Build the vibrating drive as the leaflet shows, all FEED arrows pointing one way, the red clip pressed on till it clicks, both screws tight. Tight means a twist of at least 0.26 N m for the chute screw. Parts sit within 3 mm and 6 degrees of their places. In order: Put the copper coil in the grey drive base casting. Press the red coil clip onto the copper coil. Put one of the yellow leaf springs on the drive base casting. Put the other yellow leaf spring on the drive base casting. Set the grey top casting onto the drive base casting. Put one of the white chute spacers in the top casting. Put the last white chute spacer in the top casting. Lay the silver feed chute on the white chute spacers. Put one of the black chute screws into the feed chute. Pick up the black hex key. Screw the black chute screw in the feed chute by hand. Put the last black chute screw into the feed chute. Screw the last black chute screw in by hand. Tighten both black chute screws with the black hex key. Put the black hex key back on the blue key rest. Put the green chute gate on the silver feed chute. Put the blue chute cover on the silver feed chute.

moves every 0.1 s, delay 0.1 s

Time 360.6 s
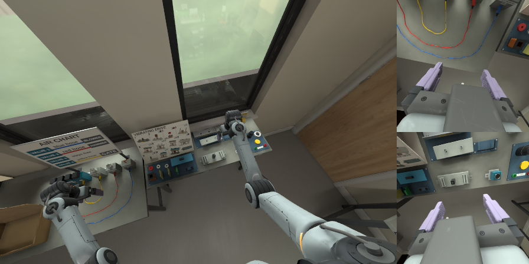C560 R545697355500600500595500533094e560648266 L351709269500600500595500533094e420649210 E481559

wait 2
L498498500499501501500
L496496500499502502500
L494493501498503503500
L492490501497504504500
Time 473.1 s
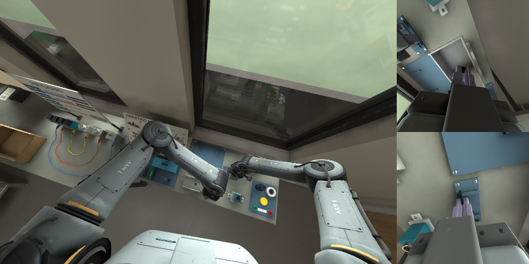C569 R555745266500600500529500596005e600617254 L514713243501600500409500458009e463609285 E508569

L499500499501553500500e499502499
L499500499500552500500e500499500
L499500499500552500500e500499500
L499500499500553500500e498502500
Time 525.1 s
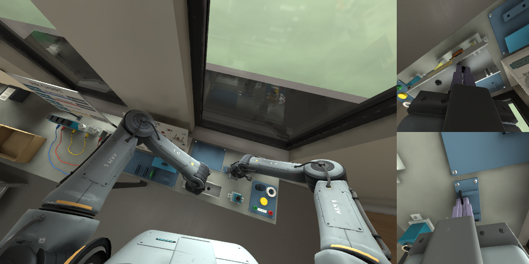C569 R555746266500600500529500596005e600617253 L495713249500600500469500595009e449604292 E508569

L499500499499552500500e499500501
L498500500500552500500e498501500
L499500500500552500500e498500500
L499500500500553500500e499500500
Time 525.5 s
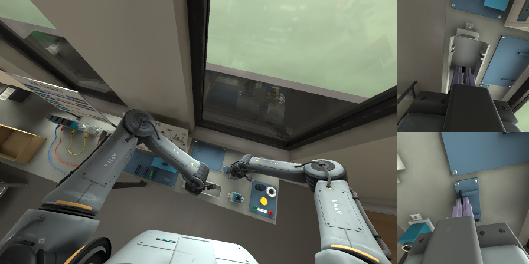C569 R555745266500600500529500596005e600617254 L495713249500600500547500588009e449604292 E508569

L499500500500553500500e502498501
L499500500500552500500e500499501
L499500500500548500500
L499500500500530500500e504495501
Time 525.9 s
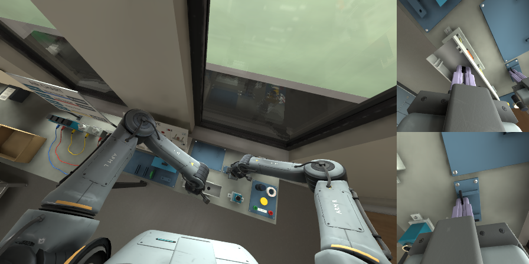C569 R555745266500600500529500596005e600617254 L495713248500600500595500530009e450602293 E508569

L499500501500511500500
hold
hold
L500500500500499500511
hold
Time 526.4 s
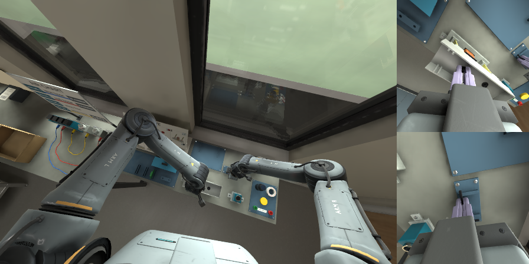C569 R555745266500600500529500596005e600617254 L495713249500600499598500520009e450602293 E508569

hold
hold
hold
hold
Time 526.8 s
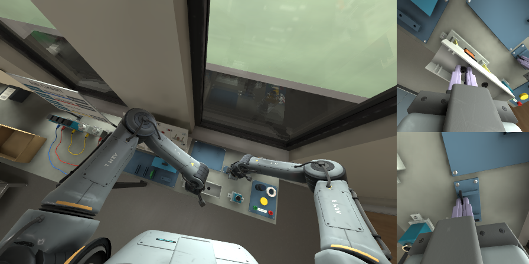C569 R554745266500600500529500596005e600617254 L495713249500600499598500521020e450602293 E508569

L500500500
hold
L500500500500497500500
L500500500500478500500
L500500500500458500500
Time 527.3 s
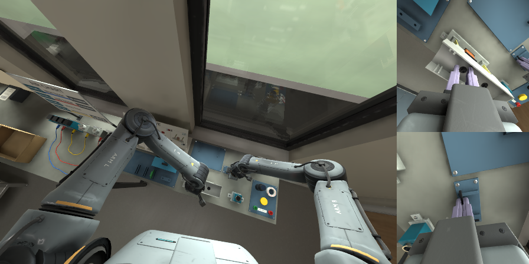C569 R555745266500600500529500596005e600617254 L495713248500600499594500535020e449603293 E508569

L499500500500449501500
L500500500500447501500
L501500501500447500500
L500501500500448500500
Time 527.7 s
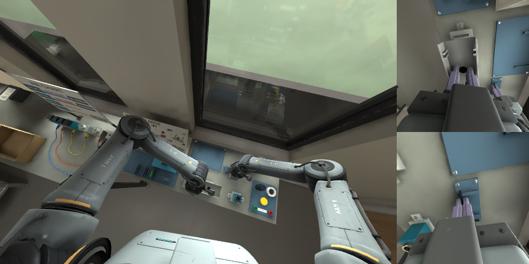C569 R555745266500600500529500596005e600617254 L495713249500600499541501591020e441611290 E508569

L499501500500448501500
L500500499500448501500
L500500500501448500500
L500500500501447500500
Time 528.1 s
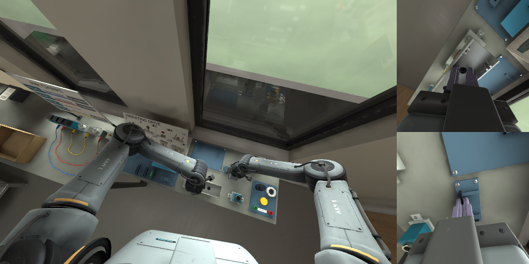C569 R555745266500600500529500596005e600617254 L495713249500600499463501593020e435619286 E508569

L500500500500447500500e495508495
L501500500500448500500e499503498
L501500500500448501500e500501499
L500500500500448501500e500501499
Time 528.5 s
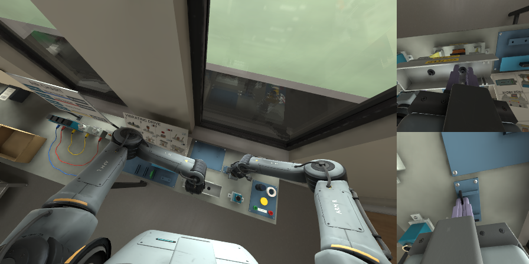C569 R555745266500600500530500596005e600617254 L495713249500600499407500537020e434621284 E508569

L500500500500448500500e501498502
L500500500500447500500e500499501
L500500500500447500500e501499501
L500500500500448501500e500501499
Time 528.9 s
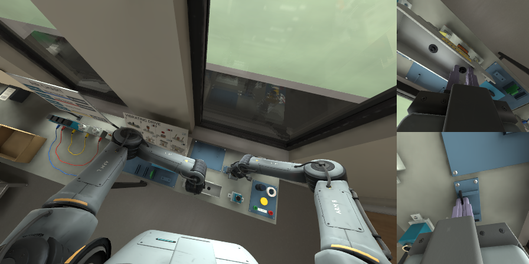C569 R555745266500600500529500596005e600617254 L495713249500600500409500459020e434621284 E508569

L500500500500448501500e500501499
L500500500500447500500e501498501
L500500500500447500500e500500501
L500500500500448500500e500501500
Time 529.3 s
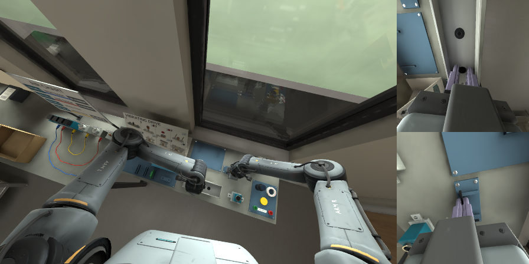C569 R554745266500600500529500596005e600617253 L495713249500600500467500406020e434621284 E508569

L500500499500448500500e499501499
L500500500500448500500e501498501
L500500500499447501500e499502499
L500500501499451500500
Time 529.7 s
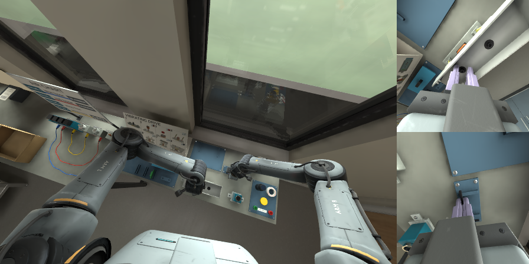C569 R554745266500600500529500596005e600617254 L495713249500600499545499411020e434621284 E508569

L499500500500470500500
hold
L501500500500498500500
hold
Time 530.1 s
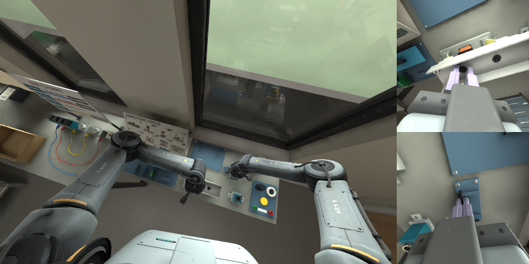C569 R555745266500600500529500596005e600617254 L495713249500600499567499426020e432623282 E508569

hold
L500500499500501500480
hold
hold
L500500500500503500500
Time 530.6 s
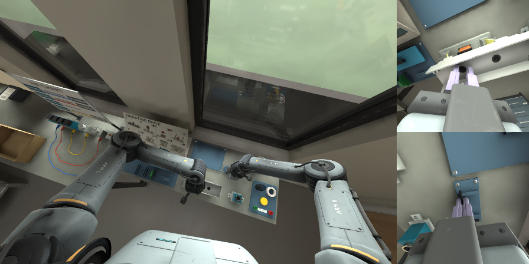C569 R555745266500600500529500596005e600617254 L495713248500600499567499426019e432624282 E508569

L500500500500522500500
L501500499500543500500e510487510
L501500499500551500500
L501500499500552499500
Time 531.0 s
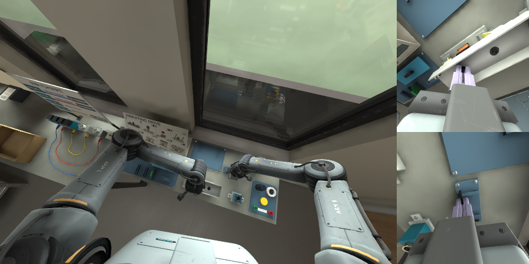C569 R554745267500600500529500596005e600617253 L495713248500600500529500404009e436619285 E508569

L501500499500553499500e512483510
L501500499500552500500
L501500498500552500500
L500500498499553499500e514483508
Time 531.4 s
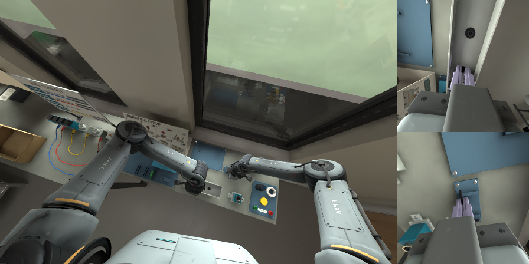C569 R554746267500600500529500596005e600617253 L495713249500600500452500412009e441612289 E508569

L500500498499553499500
L500500498499553500500
L500500497500552500500
L500500497500552500500e510490503
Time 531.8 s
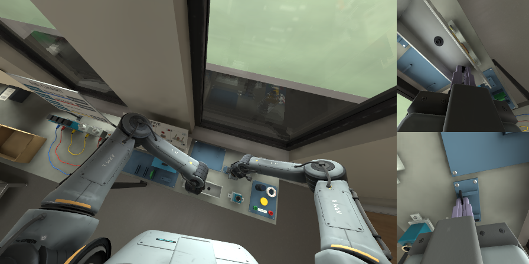C569 R555745267500600500529500596005e600617253 L495713249500600500403500475009e448605292 E508569

L500500497499553500500e501499500
L499500497499553500500e500499500
L499500498499552500500e499500500
L499500498499552500500e500499501
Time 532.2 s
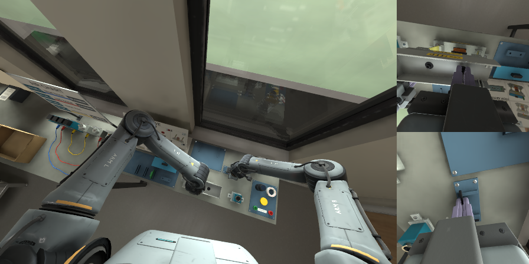C569 R555745267500600500529500596005e600617253 L495713249500600500415500552008e449604292 E508569

L499500498499553500500e499499501
L499500498500553500500e496504499
L499500498500552500500e498501500
L499500499499552500500e500498501
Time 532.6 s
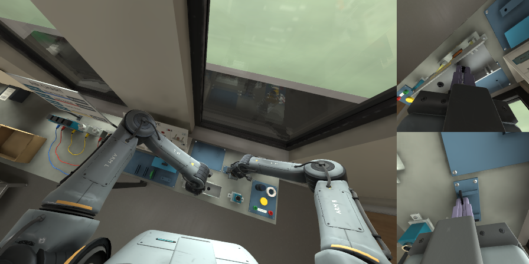C569 R555745266500600500529500596005e600617253 L495713249500600500478500598008e449604292 E508569

L499501499499552500500e499499501
L498500499500553500500e499500500
L498500499500553500500e499501500
L499501499500553500500e499501500
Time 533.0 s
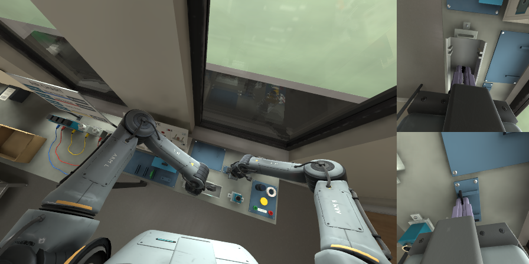C569 R555745266500600500529500596005e600617254 L495713248500600500556500583008e449604292 E508569

L499501500500553500500e502498500
L499501500500548500500
L499500500500530501500
hold
